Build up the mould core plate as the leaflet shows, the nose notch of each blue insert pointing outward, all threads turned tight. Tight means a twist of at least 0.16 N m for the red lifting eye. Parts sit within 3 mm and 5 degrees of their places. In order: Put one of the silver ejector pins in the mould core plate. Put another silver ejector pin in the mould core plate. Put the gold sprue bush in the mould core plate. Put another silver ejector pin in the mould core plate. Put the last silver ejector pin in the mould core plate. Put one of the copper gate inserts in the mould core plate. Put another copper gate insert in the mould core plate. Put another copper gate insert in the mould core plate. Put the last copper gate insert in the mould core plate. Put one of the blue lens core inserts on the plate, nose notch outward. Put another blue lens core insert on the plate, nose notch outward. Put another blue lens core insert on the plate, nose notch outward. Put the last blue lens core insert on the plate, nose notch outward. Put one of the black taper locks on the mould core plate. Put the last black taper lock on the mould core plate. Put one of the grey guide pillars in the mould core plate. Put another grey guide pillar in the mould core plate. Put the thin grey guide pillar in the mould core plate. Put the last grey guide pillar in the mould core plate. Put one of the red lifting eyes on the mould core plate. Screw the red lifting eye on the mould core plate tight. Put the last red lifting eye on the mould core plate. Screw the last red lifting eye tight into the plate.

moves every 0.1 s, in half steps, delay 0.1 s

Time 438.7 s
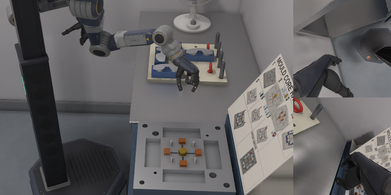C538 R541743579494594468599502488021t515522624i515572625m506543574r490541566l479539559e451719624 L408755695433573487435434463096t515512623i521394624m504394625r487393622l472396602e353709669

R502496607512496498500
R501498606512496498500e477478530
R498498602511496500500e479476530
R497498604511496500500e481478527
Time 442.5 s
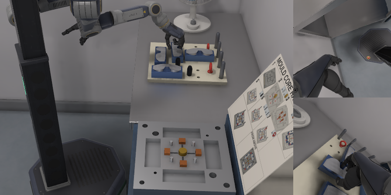C538 R535754675500600500600500501021t515522624i515572625m506543574r490541566l479539559e438707639 L408755695433573487435434463096t515512623i521394624m504394625r487393622l472396602e353709669

hold
Rt500504500i500496500
hold
Rt500504500
Rt500504500i500495500
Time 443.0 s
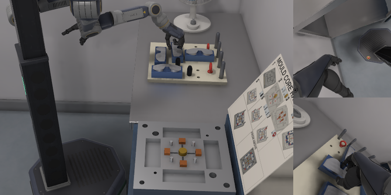C538 R535754675501600500600499501018t515525624i515571625m506543574r490541566l479539559e438707639 L408755695433573487435434463096t515512623i521394624m504394625r487393622l472396602e353709669

hold
Rt500503500i500495500
Rt500499500i500494500
Rt500498500
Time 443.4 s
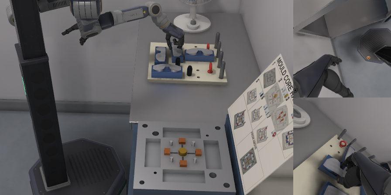C538 R535754675501600500600499501013t515527624i515568626m506543574r490541566l479539559e438707639 L408755695433573487435434463096t515512623i521394624m504394625r487393622l472396602e353709669

Ri500494500
Ri501493500
Ri501493500
Ri501492499
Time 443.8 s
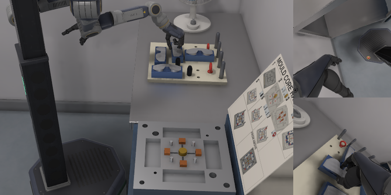C538 R535754675501600500600499501013t515526624i515564626m506543574r490541566l479539559e438707639 L408755695433573487435434463096t515512623i521394624m504394625r487393622l472396602e353709669

Rt501508498i502489496m500500499
Rt503524493i505475489m500500497r500500498l500501498
Rt505537484i508463479r500500497l500500497
Rt505540482i509461477m500500497l501500497
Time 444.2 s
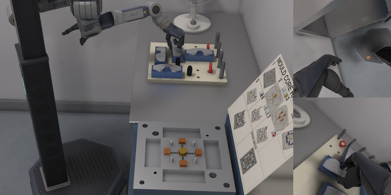C538 R535754675501600500600499501009t515528624i515560625m506543573r490541565l479539558e438707639 L408755695433573487435434463096t515512623i521394624m504394625r487393622l472396602e353709669

Rm500500497r500500497l501500498
Rm500500497r500500497l501501498
R496494499m500500497l500500498
R496482499m500500497r500500497l500500498
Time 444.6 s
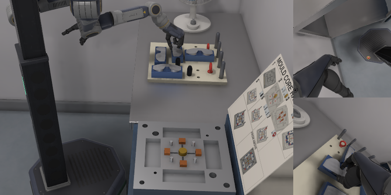C538 R535754675501600500600499501008t515529624i516560625m506544569r490541561l479540555e438707639 L408755695433573487435434463096t515512623i521394624m504394625r487393622l472396602e353709669

R498462499
R498440499m500500497r500501497l500501498e496476520
R500422489e496472522
R500418472m500500497l500501498e497476518
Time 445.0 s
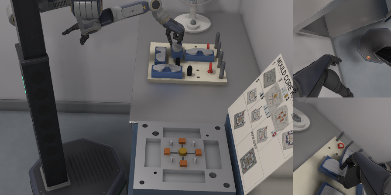C538 R534746675500600500600500501008t515529624i516560625m507544566r490541558l479540553e437704641 L408755696433573487435434463096t515512623i521394624m504394625r487393622l472396602e353709669

R506430448r499501498e498486510
R509452419e499502497
R511470397501502498500m500501499l500501499e500514489
R512480390e503518486
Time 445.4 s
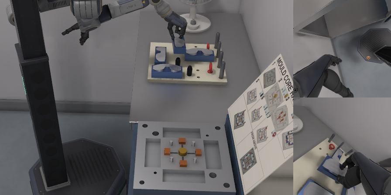C538 R536734662500600500600500501008t515529624i516560625m507544564r490542556l478541551e436702642 L408755696433573486435434463096t515512623i521394624m504394625r487393622l472396602e353709669

R511486392499500497500e510518487
R511490392e517518485
R511494392e523520486
R511494392501502498500e528520485
